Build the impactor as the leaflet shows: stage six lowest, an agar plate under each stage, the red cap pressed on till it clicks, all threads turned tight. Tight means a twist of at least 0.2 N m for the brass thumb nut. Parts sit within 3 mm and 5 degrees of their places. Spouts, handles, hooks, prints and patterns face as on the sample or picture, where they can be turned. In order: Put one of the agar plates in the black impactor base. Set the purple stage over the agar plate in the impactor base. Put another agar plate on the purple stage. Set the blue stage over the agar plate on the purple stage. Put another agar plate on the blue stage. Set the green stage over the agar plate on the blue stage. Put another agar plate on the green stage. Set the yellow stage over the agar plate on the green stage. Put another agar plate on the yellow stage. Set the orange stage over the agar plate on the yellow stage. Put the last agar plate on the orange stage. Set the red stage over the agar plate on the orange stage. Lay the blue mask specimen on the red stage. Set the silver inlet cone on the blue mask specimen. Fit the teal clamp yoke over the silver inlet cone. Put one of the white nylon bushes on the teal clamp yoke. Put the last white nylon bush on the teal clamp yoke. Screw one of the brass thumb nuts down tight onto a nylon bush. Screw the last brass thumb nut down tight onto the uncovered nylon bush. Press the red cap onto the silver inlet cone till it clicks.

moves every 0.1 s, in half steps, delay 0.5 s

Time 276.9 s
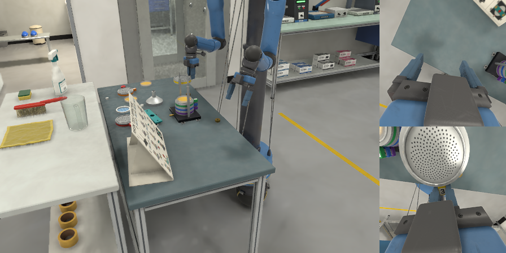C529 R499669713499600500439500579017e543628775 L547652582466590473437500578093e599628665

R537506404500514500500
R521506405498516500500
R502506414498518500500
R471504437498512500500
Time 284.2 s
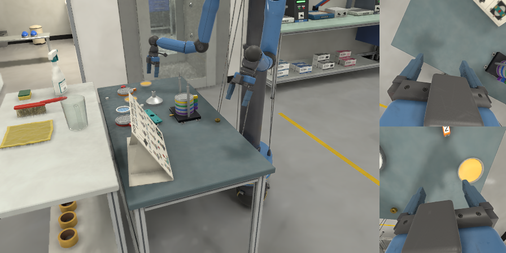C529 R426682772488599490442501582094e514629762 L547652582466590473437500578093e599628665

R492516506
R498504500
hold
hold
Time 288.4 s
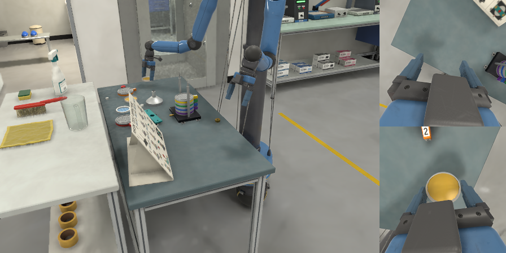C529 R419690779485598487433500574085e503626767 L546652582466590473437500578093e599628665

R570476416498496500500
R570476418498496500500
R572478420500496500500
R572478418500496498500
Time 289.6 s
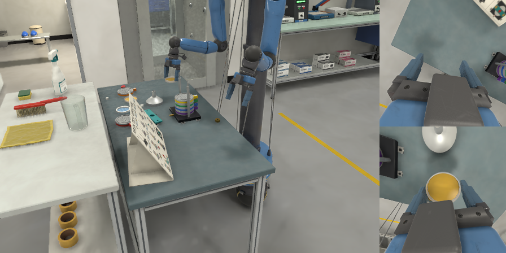C529 R465674726486598486427499568085e545629764 L546652582466590473437500578093e599628665

R566484411498496498500
R564486411500496498500
R561488407500496500500
R555492403498494500500
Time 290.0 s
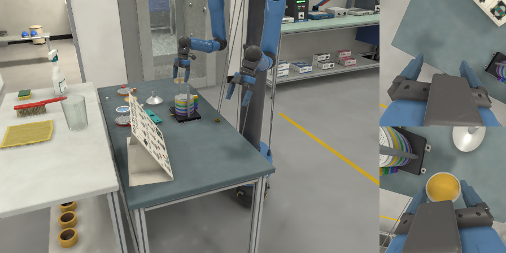C529 R480670708486598485425499566085e545629772 L547652582466590473437500578093e599628665

R543496400498494498500
R527500403500494498500
R488504425500494498500
R451506450498494500500
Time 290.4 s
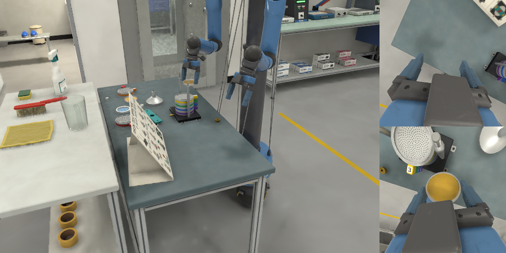C529 R494666690487598485423499564085e536630769 L546652582466590473437500578093e599628665

R432506467498496500500
R431504475
R441502481
R457502484
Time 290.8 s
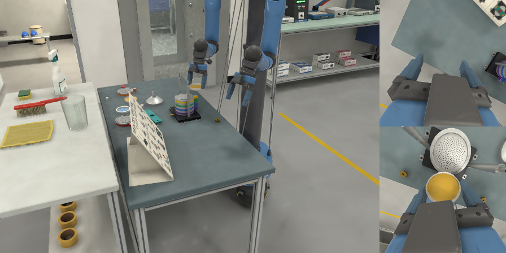C529 R502666669488598485421499561085e530631754 L547652582466590473437500578093e599628665

R478502491
hold
hold
hold
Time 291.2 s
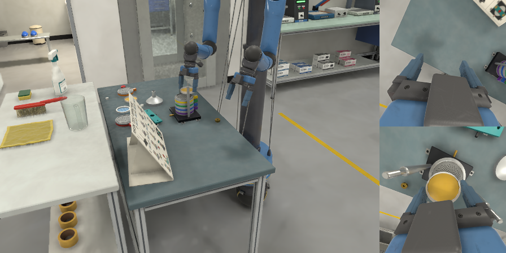C529 R488667662489598484419500559085e525629744 L546652582466590473437500578093e599628665

hold
R502518502
R502534504
R502534502
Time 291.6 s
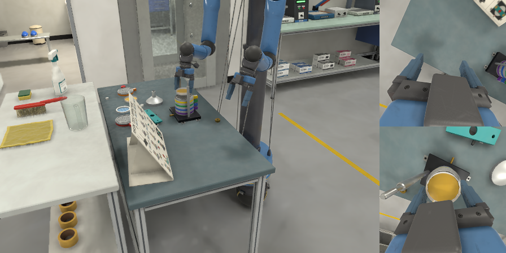C529 R484668660488598484419500559085e523628741 L547652582466590473437500578093e599628665

R500522500
R500512502
hold
hold
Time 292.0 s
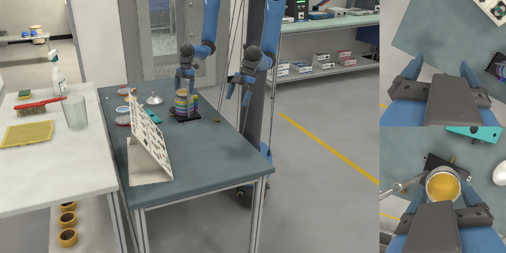C529 R484672661488598484419500559085e523629742 L546652582466590473437500578093e599628665

hold
R500500500500500500510
R500500500500500500508
hold
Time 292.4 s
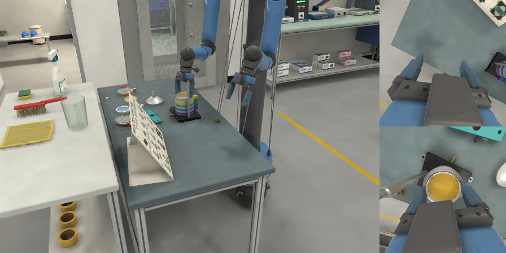C529 R484675661488598484419500559085e523629742 L547652582466590473437500578093e599628665

hold
hold
hold
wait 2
R504478500
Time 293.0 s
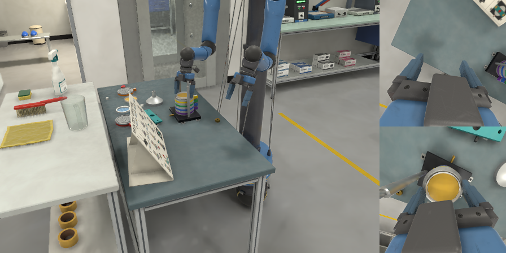C529 R484675661488598484419500559093e523629742 L547652582466590473437500578093e599628665

R510460501
R535464510
R559476521
R570486537500504500500
R565492549500506500497
R529502567500508500500
R490508581500508500500
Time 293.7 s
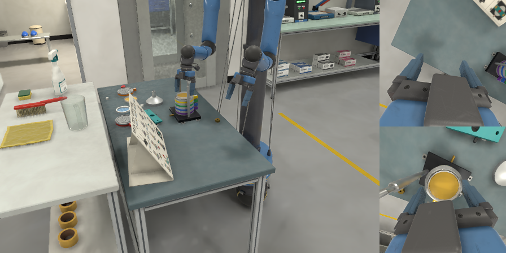C529 R485670661488598484419500559093e524629742 L546652582466590473437500578093e599628665

R460512586498510500500
R442514585498510500497
R434514581500508500500
R430514578500508502497
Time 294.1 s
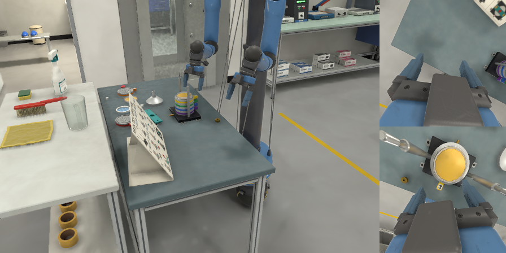C529 R499667668487598484421500561093e529630751 L547652582466590473437500578093e599628665

R424514572500508502500
R421514570500508502497
R417514568500508502500
R417514566500506502497
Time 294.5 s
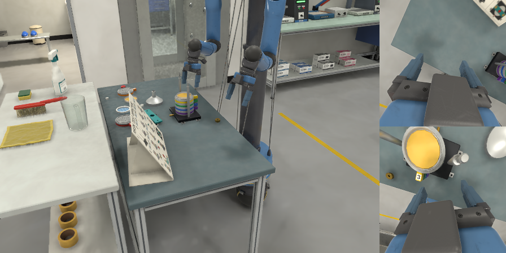C529 R492669686486598483425501566087e534630766 L546652582466590473437500578093e599628665

R415512564500506502500
R413512562502506502497
R411512561502506502500
R411512561500506502497
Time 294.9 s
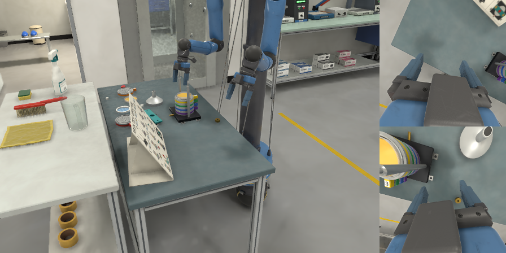C529 R476672703485597484429501571081e540630768 L547652582466590473437500578093e599628665

R411512561500506502500
R409514559500506502497
R409514557500506502500
R409512557502506500497
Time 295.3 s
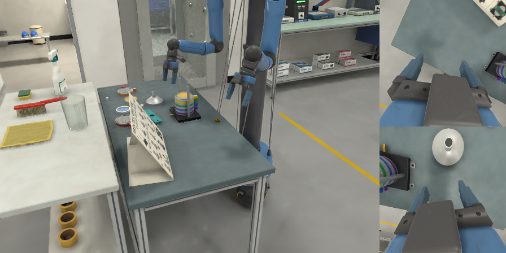C529 R457675717484597484433501574075e537630762 L547652582466590473437500578093e599628665

R409514557502506500500
R409516557500506502497
R409516555500506502500
R411518555500506502497
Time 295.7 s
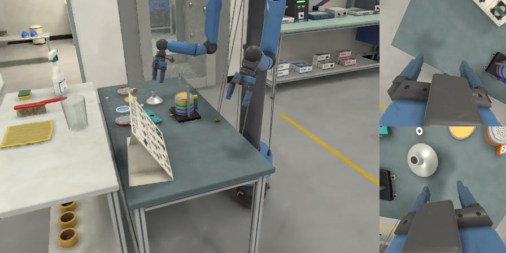C529 R438678730482597484436501577069e526631758 L547652582466590473437500578093e599628665

R418526550500506502500
R428530544500506502497
R449530531500506502500
R471526517500506502497
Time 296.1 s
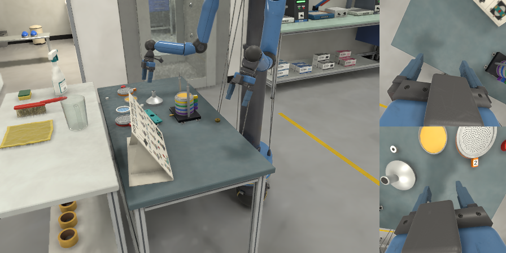C529 R416682744481597485440501580063e504627758 L546652582466590473437500578093e599628665

R488516507
R496504502502500500497
hold
R500498498500500500497
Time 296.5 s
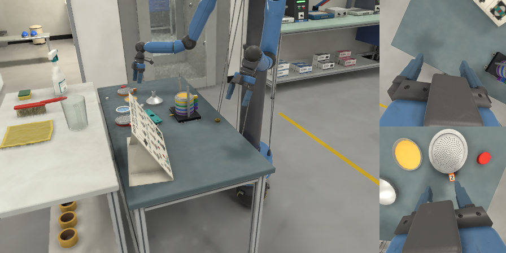C529 R401687754480597486443501582057e492622760 L546652582466590473437500578093e599628665

R500502500500500500477
R496514502500492502500
R494526504500486502500
R496538502498490500500
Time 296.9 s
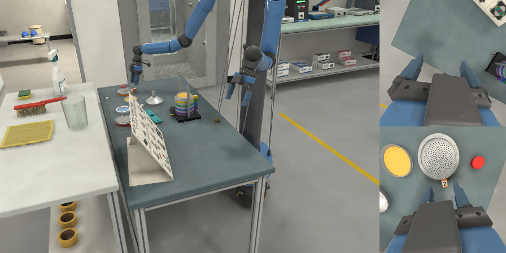C529 R397691756480597486445500584051e487619761 L546652582466590473437500578093e599628665

R498546500
R500542500
R500530500
R500514500
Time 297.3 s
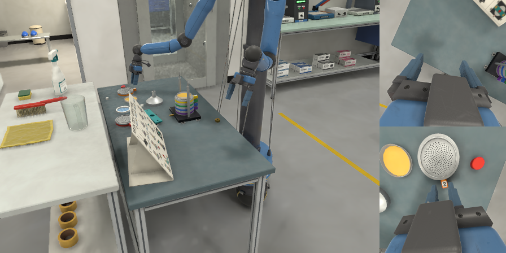C529 R396692756480597486443500582028e486619761 L547652582466590473437500578093e599628665

hold
hold
R500500502500500500472
hold
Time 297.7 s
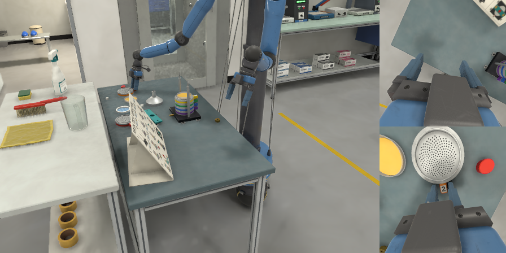C529 R396702757480597484439501580028e482616762 L546652582466590473437500578093e599628665

hold
R500498500
hold
hold
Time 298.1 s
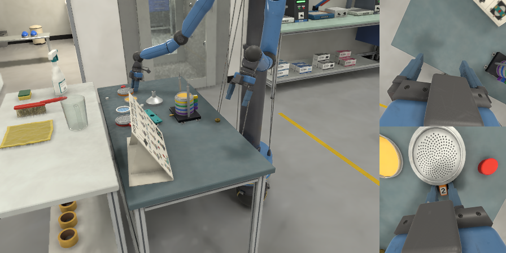C529 R396704757480597484439500580028e481616762 L547652582466590473437500578093e599628665

hold
hold
R502474500500502500500
R508450496500504500500
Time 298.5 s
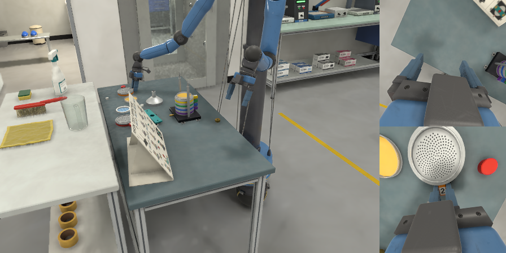C529 R395704757480597484439500580017e481616762 L546652582466590473437500578093e599628665

R531442484500512502500
R561446475500520502500
R582454466500518500500
R590460459500514500500
R594468455498510500500
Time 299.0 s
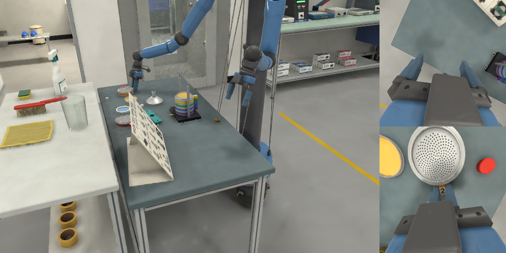C529 R396700757480597485440500580017e482616762 L546652582466590473437500578093e599628665

R594472457498510500500
R594472457500508500500
R596474457500508500500
R596474455498508500500
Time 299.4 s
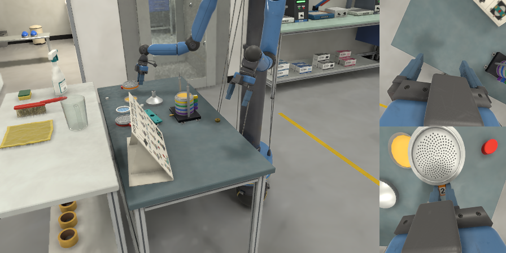C529 R410689751478597488451499587017e500625759 L546652582466590473437500578093e599628665

R596474455498506500500
R596476455500506500500
R596478455500506500500
R596480455498506500500
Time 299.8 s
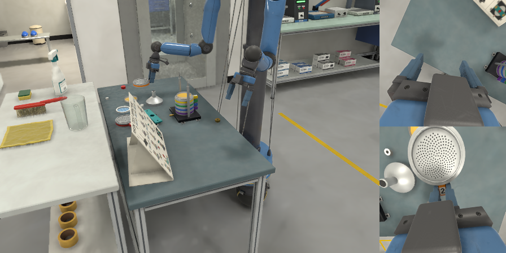C529 R430683741477597490457499590017e521630758 L546652582466590473437500578093e599628665

R598480455498506500500
R596480455498506500500
R596482453498506500500
R596482451498506500500
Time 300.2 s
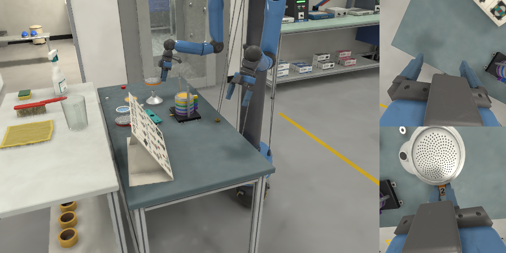C529 R454677730476597492463499593017e542630763 L547652582466590473437500578093e599628665

R596482449498506498500
R593484445498506498500
R589486443500504500500
R583486440500504500500
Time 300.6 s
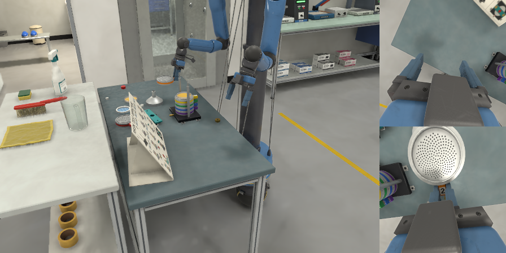C529 R473673722476597492467499594017e550628772 L547652582466590473437500578093e599628665

R579486436498504500500
R571488434
R563490433
R556492425
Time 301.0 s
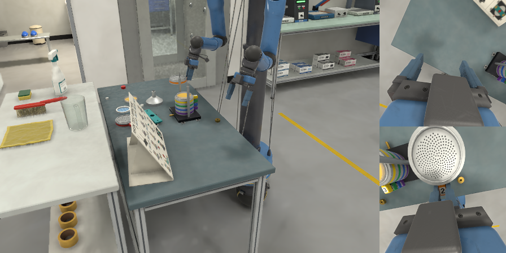C529 R493669711476597493472500596017e546626784 L547652582466590473437500578093e599628665

R550494417500498498500
R538496412500494500500
R520498413500490500500
R484502431498492500500
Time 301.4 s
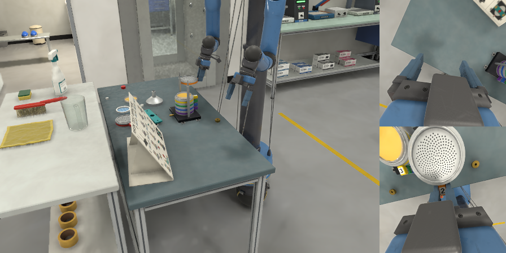C529 R509666697475597493474500597017e534628780 L546652582466590473437500578093e599628665

R452504454498494500500
R434504469
R429502476
R439502481
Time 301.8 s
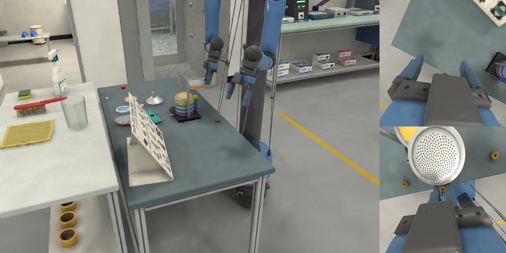C529 R519665680476597493471499596017e531631763 L547652582466590473437500578093e599628665

R455502486
R478500493
R494498498
R500498500500498502500
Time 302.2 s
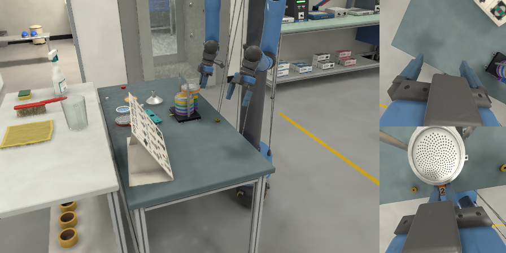C529 R506667669477597492467500595017e530630750 L546652582466590473437500578093e599628665

hold
hold
R500512502
R500526502498500502500
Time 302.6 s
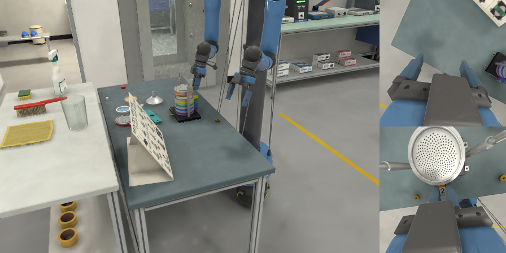C529 R500667667477597492468500595017e529630748 L546652582466590473437500578093e599628665

R500526502
R500520502
R500518502
R500516500
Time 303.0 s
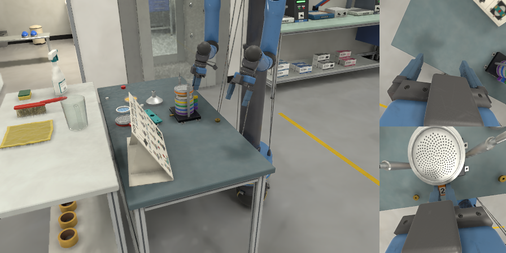C529 R500668667477597492467500594017e529630747 L546652582466590473437500578093e599628665

hold
hold
hold
R500500500500500500517
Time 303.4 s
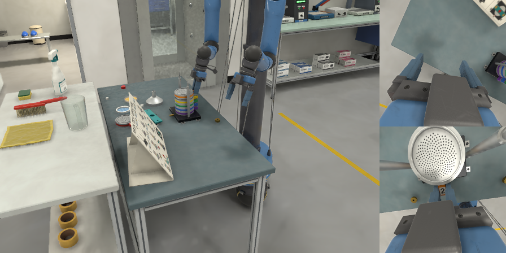C529 R500674667476597491467500594017e529630750 L546652582466590473437500578093e599628665

hold
hold
hold
hold
hold
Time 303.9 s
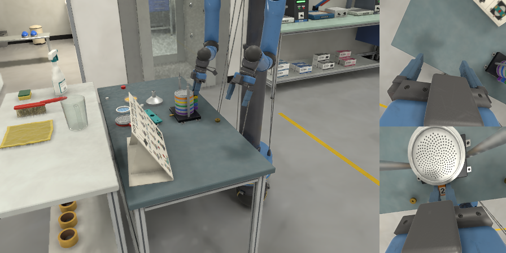C529 R500675667476597491467500594017e529630750 L546652582466590473437500578093e599628665

hold
hold
R514478505
R525460515
R520458535500498500500
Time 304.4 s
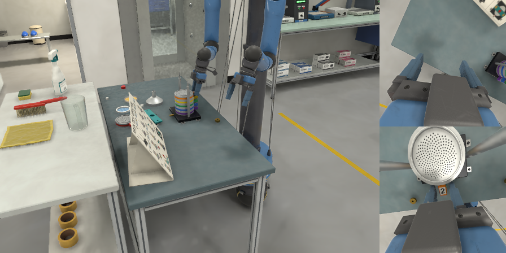C529 R500675667476597491467500594034e529630750 L546652582466590473437500578093e599628665

R505462556500494500540
R482468573502492500540
R462476582502490500540
R444486583500488500540
R432492578500488502540
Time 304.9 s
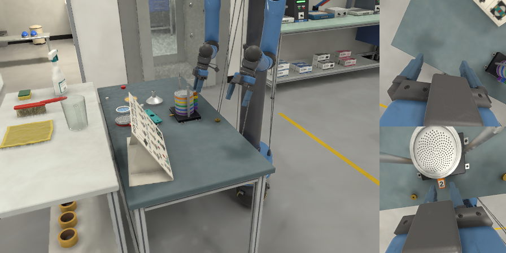C529 R504669671476597491466501594034e530631753 L547652582466590473437500578093e599628665

R421498568500490502540
R415502558500490502534
R410506549500490502500
R404508541500492504500
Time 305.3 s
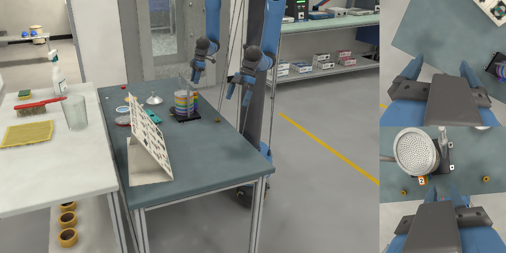C529 R498664685477597490460500592038e532631763 L547652582466590473437500578093e599628665

R400512535500492504500
R397516531500492502500
R395518525500492504500
R395518521500494504500
